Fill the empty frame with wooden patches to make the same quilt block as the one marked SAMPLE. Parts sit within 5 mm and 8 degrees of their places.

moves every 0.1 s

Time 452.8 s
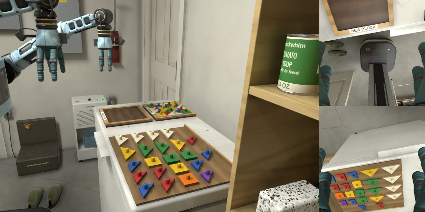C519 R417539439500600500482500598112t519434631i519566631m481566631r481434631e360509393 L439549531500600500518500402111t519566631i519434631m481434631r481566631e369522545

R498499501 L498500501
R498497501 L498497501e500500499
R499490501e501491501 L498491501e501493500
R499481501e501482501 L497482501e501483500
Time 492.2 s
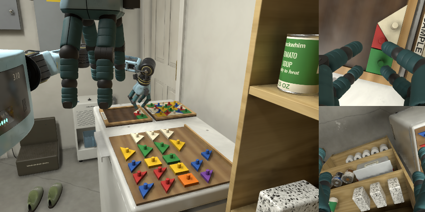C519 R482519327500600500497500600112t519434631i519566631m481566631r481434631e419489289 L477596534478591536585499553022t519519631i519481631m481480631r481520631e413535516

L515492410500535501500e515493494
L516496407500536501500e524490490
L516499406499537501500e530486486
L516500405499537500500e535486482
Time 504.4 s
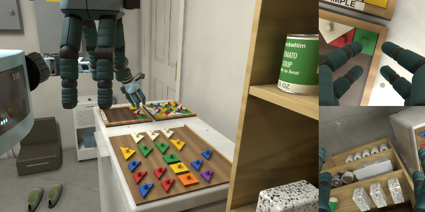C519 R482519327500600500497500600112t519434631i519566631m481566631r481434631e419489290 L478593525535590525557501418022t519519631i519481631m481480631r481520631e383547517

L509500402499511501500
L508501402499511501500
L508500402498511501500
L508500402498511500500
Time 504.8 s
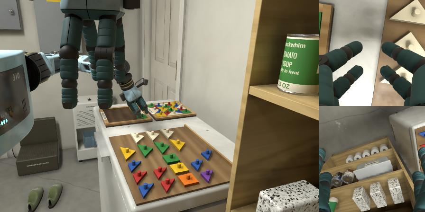C519 R482519327500600500497500600112t519434631i519566631m481566631r481434631e419489290 L483593499537590522549501413022t519519631i519481631m481480631r481520631e395541518

L508500402499511500500e570469487
L508501402499510500500
L508501403499510500500
L508501403499510501500
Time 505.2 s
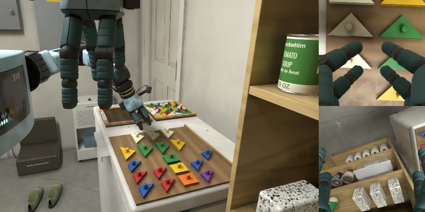C519 R482519326500600500497500600112t519434631i519566631m481566631r481434631e419489290 L488593464540590517538501407022t519519631i519481631m481480631r481520631e419531514

L508501402499511501500
L507501402499511500500e572481436
L507501402499511500500e564486431
L507504402498510500500e556492424
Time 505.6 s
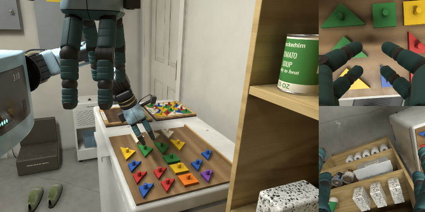C519 R482519326500600500497500600112t519434631i519566631m481566631r481434631e419489290 L492593433541590513527501404022t519520631i519481631m481480631r481520631e443525496

L508507403498510500500
L506511412498509500500
L505513424499509500500
L503514444
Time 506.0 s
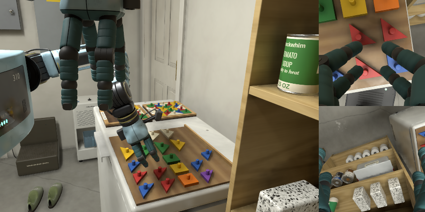C519 R482519326500600500497500600112t519434631i519566631m481566631r481434631e419489290 L496596405541591508517501401022t519520631i519481631m481480631r481520631e458525473

L502513461499505500500
L500509478
hold
hold
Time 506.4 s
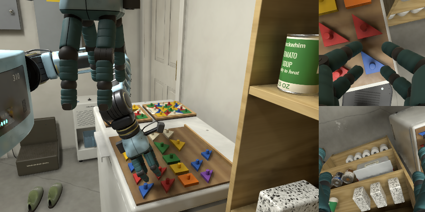C519 R482519326500600500497500600112t519434631i519566631m481566631r481434631e419489290 L497599395541591506513501401022t519520631i519481631m481480631r481520631e461528464

hold
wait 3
L499500502
L499500503
hold
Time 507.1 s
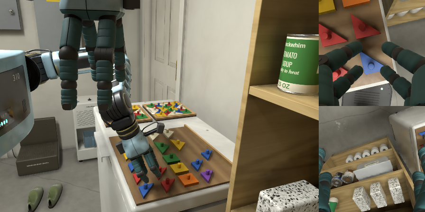C519 R482519326500600500497500600112t519434631i519566631m481566631r481434631e419489290 L497600395542591506513500401022t519520631i519481631m481480631r481520631e461528464

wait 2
L499500501
hold
L499501501
L499507501
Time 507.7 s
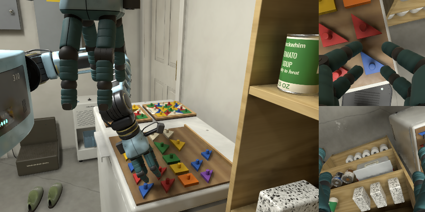C519 R482519326500600500497500600112t519434631i519566631m481566631r481434631e419489290 L497600395542591506513500401022t519520631i519481631m481480631r481520631e461528464

L498515501
L498521501
L499521501
L499516501
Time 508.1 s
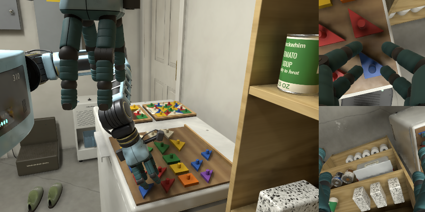C519 R482519326500600500497500600112t519434631i519566631m481566631r481434631e419489290 L497606395541591506513500401022t519520631i519481631m481480631r481520631e461531463

hold
hold
Lt500496500i500505500m500504500r500496500
Li500506500m500505500r500495500
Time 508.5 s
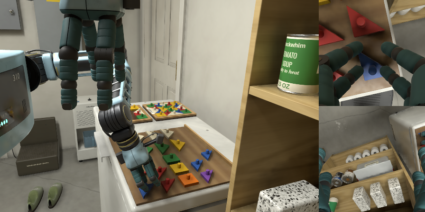C519 R482519326500600500497500600112t519434631i519566631m481566631r481434631e419489290 L497608395542591506513500401021t519519631i519481631m481481631r481519631e461532463

Lt500496500
Lt500496500i500506500m500505500r500495500
Lt500496500i500506500m500505500r500495500
Lt500496500i500506500m500505500r500495500
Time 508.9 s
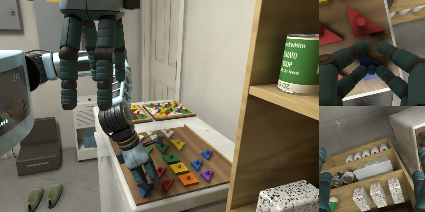C519 R482519326500600500497500600112t519434631i519566631m481566631r481434631e419489290 L497608395542591506513500401007t519513631i519489631m481487631r481513631e461532463

Lt500496500i500506500m500505500r500495500
Lt500496500i500506500m500499500r500501500
Lt500496500r500501499
Lt500495500
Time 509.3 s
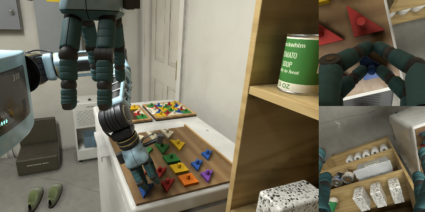C519 R482519326500600500497500600112t519434631i519566631m481566631r481434631e419489290 L497608395542591506513500401000t519509631i519494632m481486632r481514631e461532463

L499499501t500497500i500502499m500502499r500498499
L499493501t500497499i500507497m500507498r500493498
L499486501m500508498
L499480501t500497498i500508497r500493498
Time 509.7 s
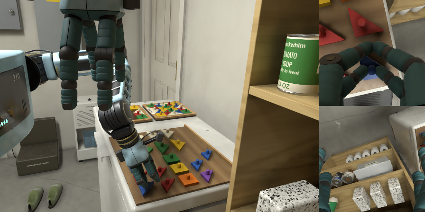C519 R482519326500600500497500600112t519434631i519566631m481566631r481434631e419489290 L497605395542591506513500401000t519508631i519495632m481488631r481512631e461531463

L499477501i500507497
L499482501
hold
hold
